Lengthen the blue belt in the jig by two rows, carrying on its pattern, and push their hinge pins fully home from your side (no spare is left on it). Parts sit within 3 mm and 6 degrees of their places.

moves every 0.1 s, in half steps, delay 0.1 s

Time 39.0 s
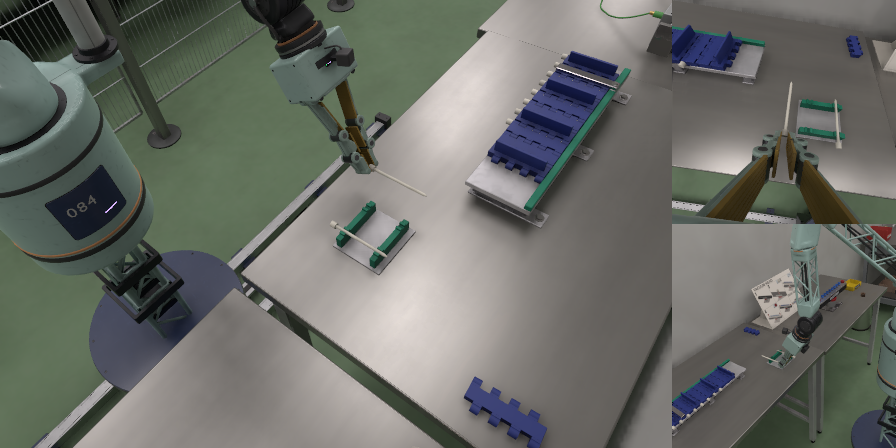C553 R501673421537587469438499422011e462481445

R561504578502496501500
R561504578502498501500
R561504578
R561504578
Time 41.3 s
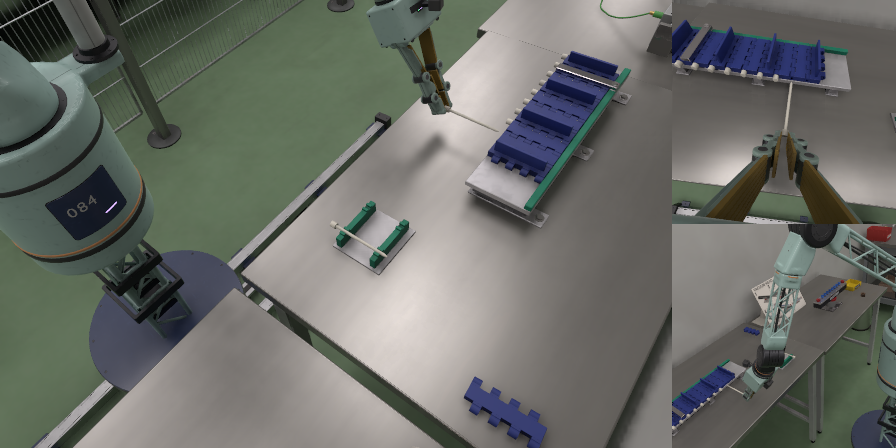C553 R541679462537587469437500423011e467496470

R509502494
R511500491
R516500487
R520500484
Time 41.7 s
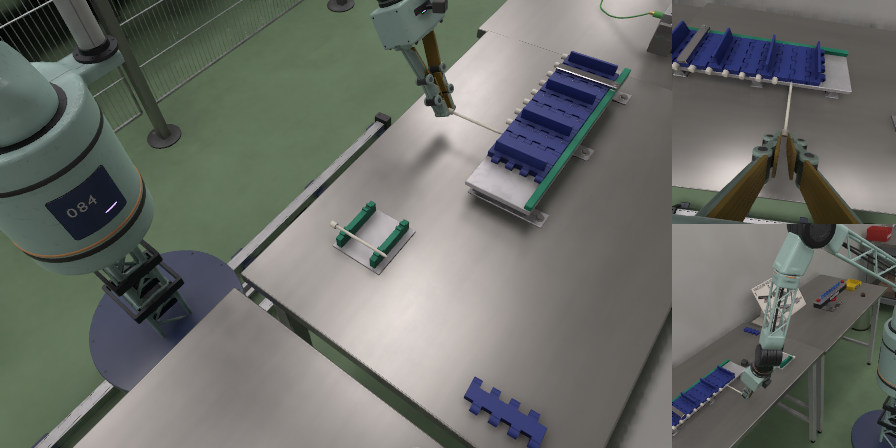C553 R543679460537588469437499423011e468497468

R521500483
R522498481
R526498479
R535500473
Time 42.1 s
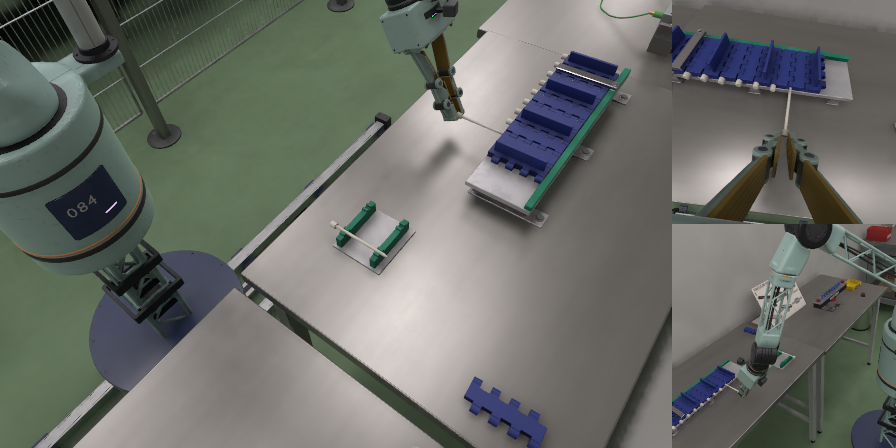C553 R547679456537588469437499423011e470498464

R542500465
R546500463
R544498462
R543500464
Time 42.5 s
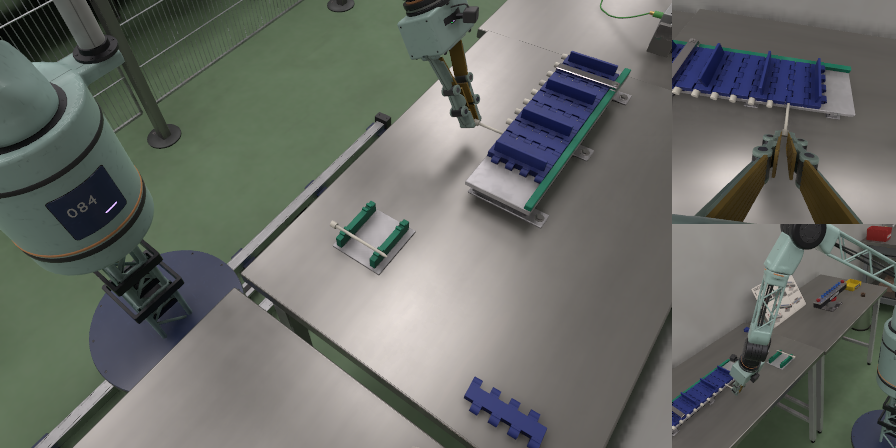C553 R556679448536588469436499423011e474501458

R541500467
R534498474
R524498482
R511498491
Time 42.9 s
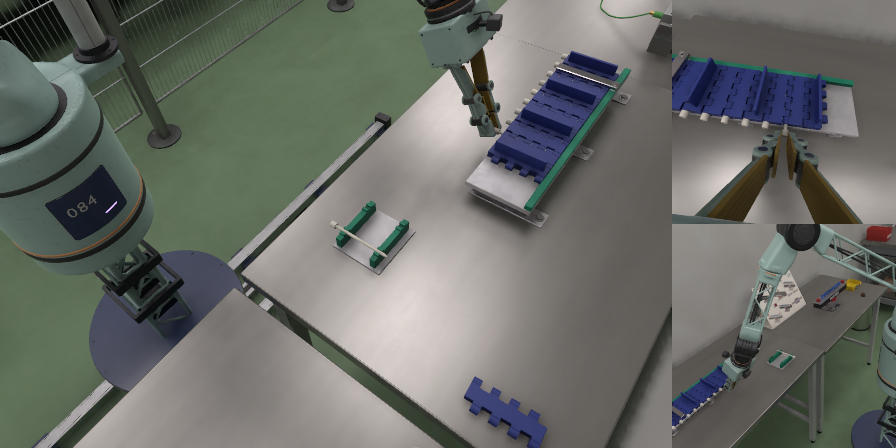C553 R564679442536588469436499423011e477503453

R504500498
hold
hold
hold
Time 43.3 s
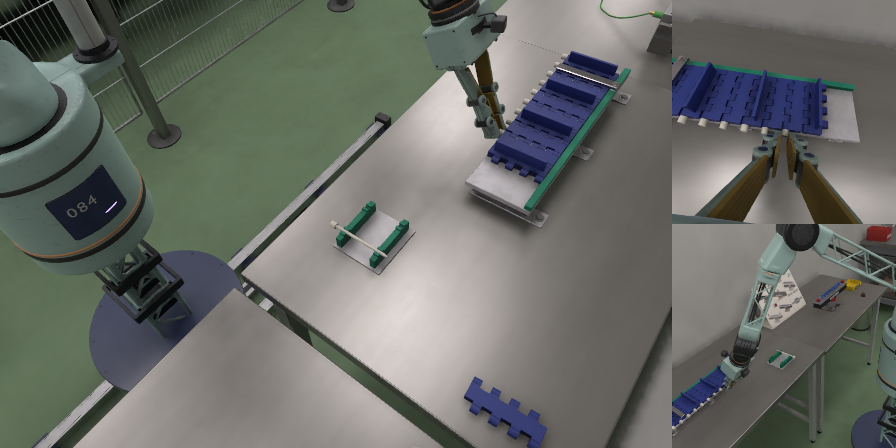C553 R565679441537588469437500423010e477503453

R501500498500500500511
hold
hold
R500500500
R492492504
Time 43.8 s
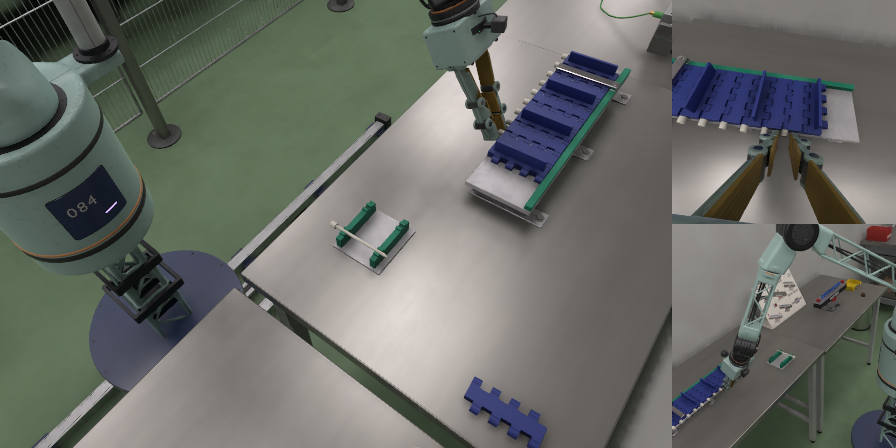C553 R565679441537588469437500423022e477503453

R475478510500498500500
R454462501
R436456477503498499500
R426464456503498502508
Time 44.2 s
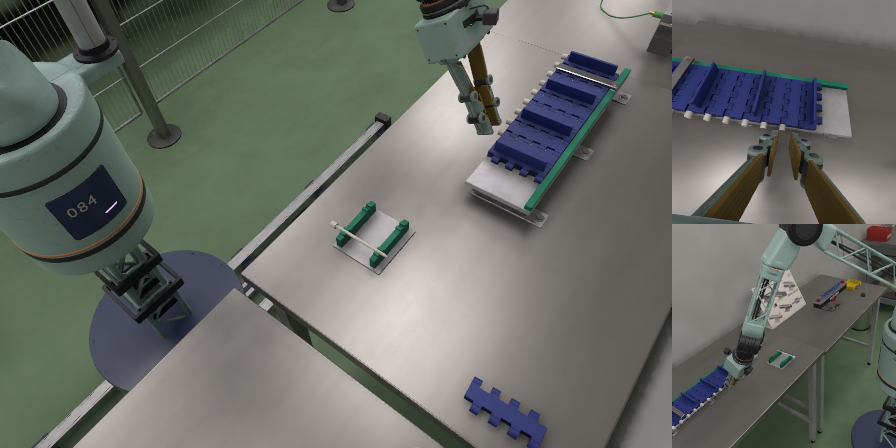C553 R558673441538587470438500422022e471494452

R418480446501498506500
R414494446502498508500
R412498445502498508500
R411496442500498507500
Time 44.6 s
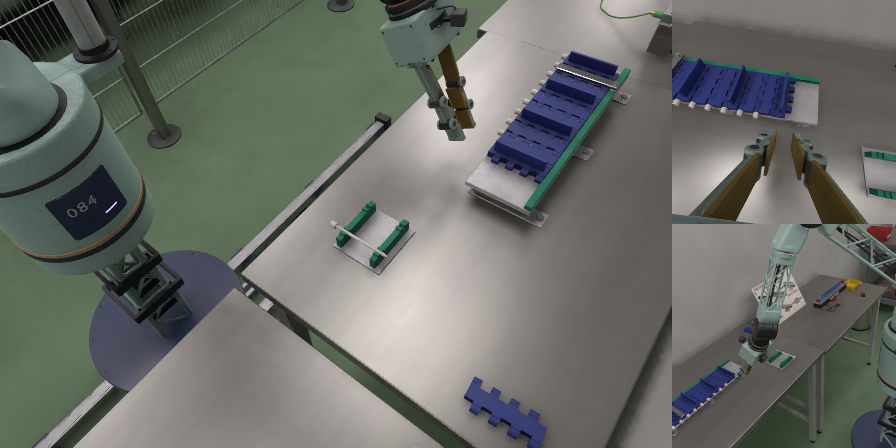C553 R541669431538589473440501420030e465484443

R410498441500500507500
R411498442500500507500
R409498442502500508500
R410498443
